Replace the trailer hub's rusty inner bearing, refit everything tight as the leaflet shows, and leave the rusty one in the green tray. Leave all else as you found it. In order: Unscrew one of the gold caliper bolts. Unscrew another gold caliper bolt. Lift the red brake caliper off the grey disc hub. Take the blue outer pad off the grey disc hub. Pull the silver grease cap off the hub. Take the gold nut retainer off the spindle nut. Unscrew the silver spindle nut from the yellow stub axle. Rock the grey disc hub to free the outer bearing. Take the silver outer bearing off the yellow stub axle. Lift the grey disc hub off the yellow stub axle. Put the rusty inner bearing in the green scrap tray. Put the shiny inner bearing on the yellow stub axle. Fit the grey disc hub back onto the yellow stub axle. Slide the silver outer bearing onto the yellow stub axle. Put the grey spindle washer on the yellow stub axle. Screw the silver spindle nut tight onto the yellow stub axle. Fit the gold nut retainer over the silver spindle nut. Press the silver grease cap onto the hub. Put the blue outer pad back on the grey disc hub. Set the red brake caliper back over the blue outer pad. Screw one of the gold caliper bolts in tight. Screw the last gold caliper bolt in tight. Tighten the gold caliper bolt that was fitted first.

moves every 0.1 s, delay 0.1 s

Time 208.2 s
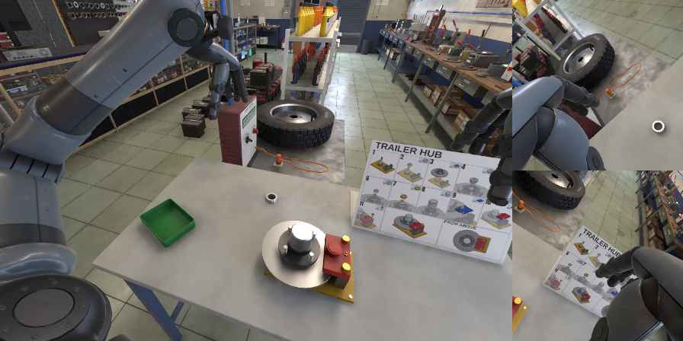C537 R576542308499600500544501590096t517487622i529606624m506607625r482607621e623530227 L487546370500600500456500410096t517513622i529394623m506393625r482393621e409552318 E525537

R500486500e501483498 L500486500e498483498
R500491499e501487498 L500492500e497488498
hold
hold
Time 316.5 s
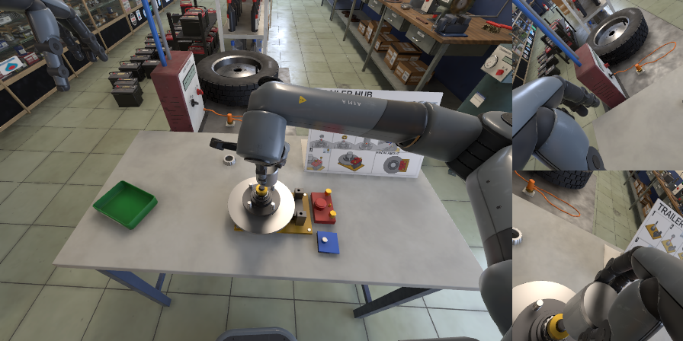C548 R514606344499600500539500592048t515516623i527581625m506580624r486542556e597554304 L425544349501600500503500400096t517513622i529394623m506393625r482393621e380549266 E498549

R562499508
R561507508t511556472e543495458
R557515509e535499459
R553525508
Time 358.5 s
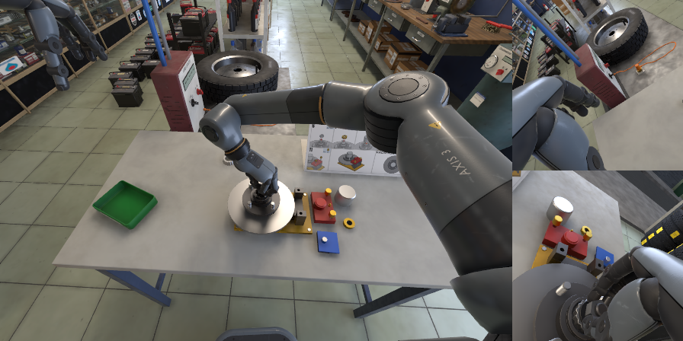C548 R505624344499600500597501478015t517532623i525563624m506565624r486543557e554544317 L424544349500600500503500400096t517513622i529394623m506393625r482393621e379549267 E498549

R500501500501448500500
R501501500501448500500
R501501499501449501500
R502501499500449501500e523475493
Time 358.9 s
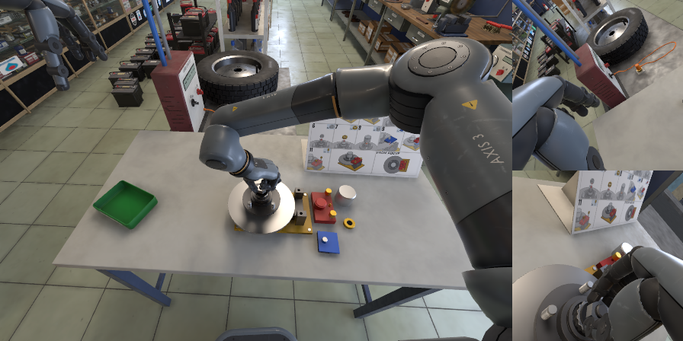C548 R505624344499600500585500553015t516532622i525562623m506565624r486543557e560534315 L424544349501600500503500400096t517513622i529394623m506393625r482393621e379549267 E498549

R503501499500449501500 L502500501
R503501499501449501500
R503501499501449501500t502522492i500494498
R503501500500449501500
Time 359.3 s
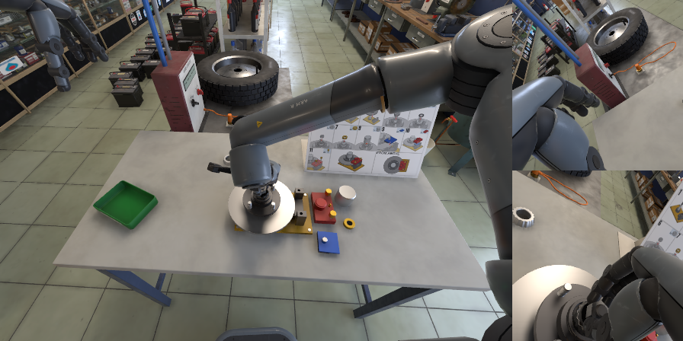C548 R505625344500600500522500597015t516531622i525562623m506565624r486543557e574526311 L425544349501600500503500400096t517513622i529394623m506393625r482393621e379549267 E498549

R504501500500449501500
R503501500501450501500e532492484
R503501500500453501500t501517494i500494498m500490495e519487486
R502500502500468502500t500506498i500498499m500496498 L500500500
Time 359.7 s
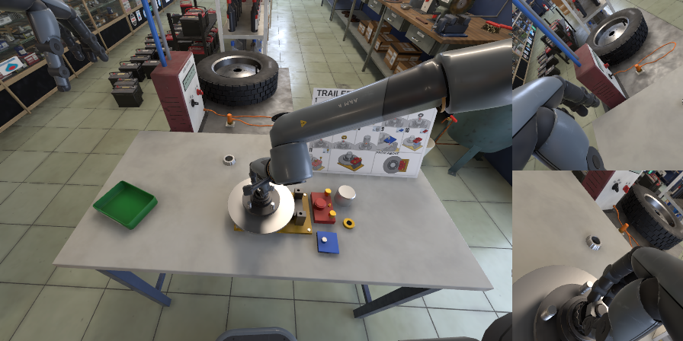C548 R505625343501600499449501586015t517532622i525563624m506565624r486543557e585522304 L425544349500600500503500400096t517513622i529394623m506393625r482393621e379549267 E498549

R501500503500486502500t500499500i500499500m500499500
R501500503500496501500t500498500i500501500m500501500
Rt499498500i500502500m500502500
Rt499498500i500502500m500503500
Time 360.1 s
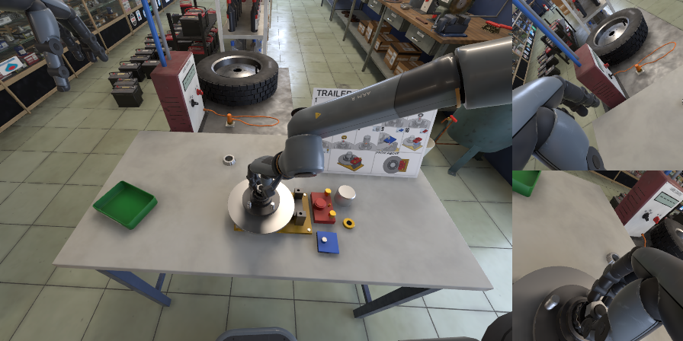C548 R506625344500600500438500578020t517528623i525564624m506566624r486543557e587521303 L425544349500600500503500400096t517513622i529394623m506393625r482393621e379549266 E498549

Rt499496500i500505500m500505500r500500501
Rt499494500i501506500r500499505
R500500499500505500500t500494501i500505501m500503500r500499505
R500501499499524499500t500497501r500499505e500512505
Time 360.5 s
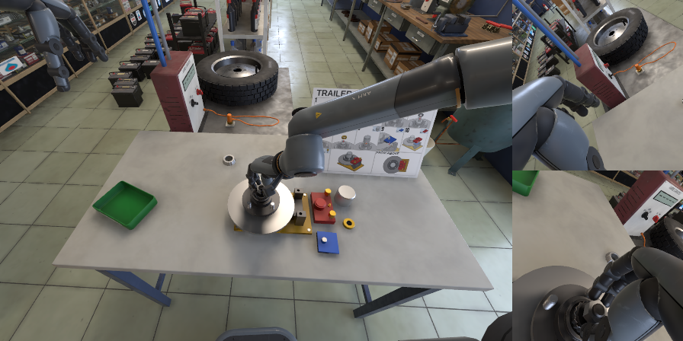C548 R506625344500600499441500580031t516523623i526570624m506571624r487542561e586521303 L425544349500600500503500400096t517513622i529394623m506393625r482393621e379549266 E498549

R499500500499543499500r500499505
R499499501500551499500r500499504
R499499502500552499500i500501500
R499500502500552499500r500500501
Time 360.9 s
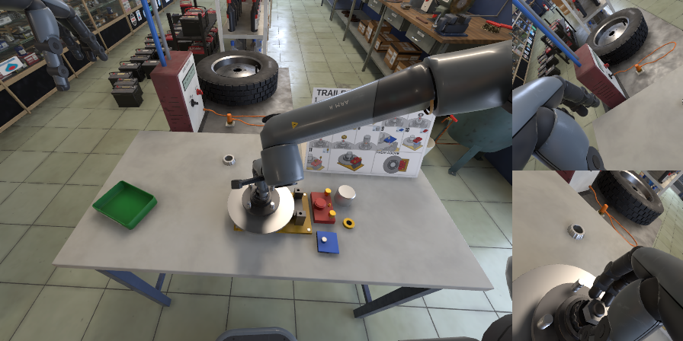C548 R506625344499600499507501600033t516522624i526571625m506572624r487540566e579527309 L425544349500600500503500400096t517513622i529394623m506393625r482393621e379549267 E498549

R499500501500552498500r500500501
R499500501500552498500
R499501500499552499500e463515510
R500500500499552499500
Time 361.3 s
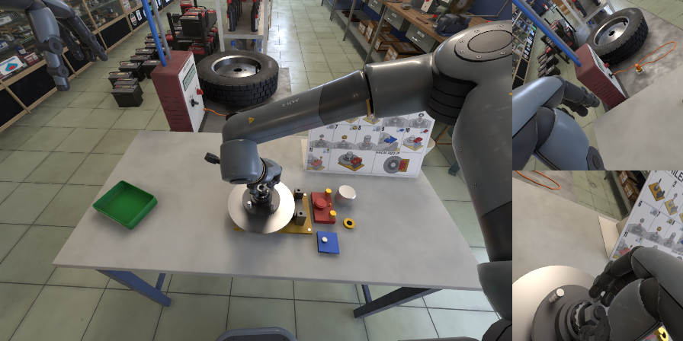C548 R505625344499600500575501566034t516522624i526572625m506572624r487540567e563533314 L425544349500600500503500400096t517513622i529394623m506393625r482393621e379549266 E498549

R500500501500552499500e473517505
R500500501500552499500
R501500501499551499500
R501500501499551499500
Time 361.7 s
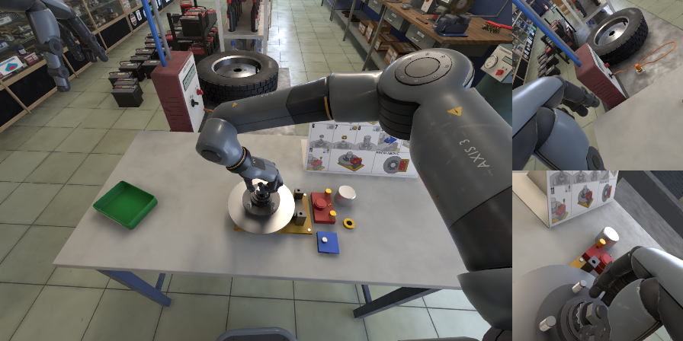C548 R505624344500600501600501493034t516522624i526572625m506572624r487540567e555542316 L425544349500600500503500400096t517513622i529394623m506393625r482393621e379549266 E498549

R501500500499551500500
R501500500500551500500
R502500500500551499500
R501500500500550500500
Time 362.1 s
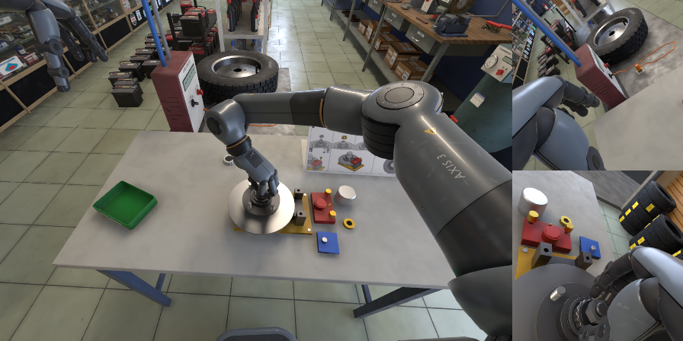C548 R505624344500600500566500424034t516522624i526572625m506572624r487540567e555552317 L425544349500600500503500400096t517513622i529394623m506393625r482393621e379549266 E498549

R501501500500551500500
R502501499500551500500
R502500499500551500500
R501499499500551501500
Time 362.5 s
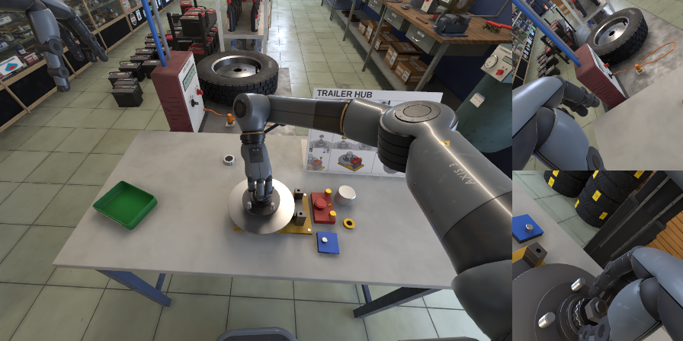C548 R506625344501600500494501400034t516522624i526572625m506572624r487540567e567558315 L425544349500600500503500400096t517513622i529394623m506393625r482393621e379549266 E498549

R501500498500551501500
R501500498500552500500
R501499498500551501500
R500499498501551501500
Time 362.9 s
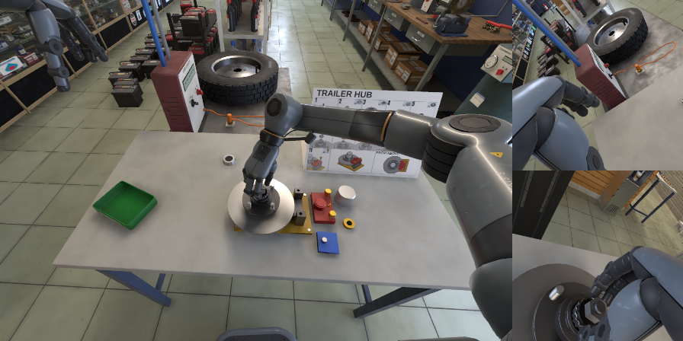C548 R506625343501600500425501434034t516522624i526572625m506572624r487540567e587559309 L425544349500600500503500400096t517513622i529394623m506393625r482393621e379549266 E498549

R500500498501551501500
R499499498500551501500
R499498497500546501500t500504500i500496500m500497500
R499498498501529501500t500506500i500495500m500495500
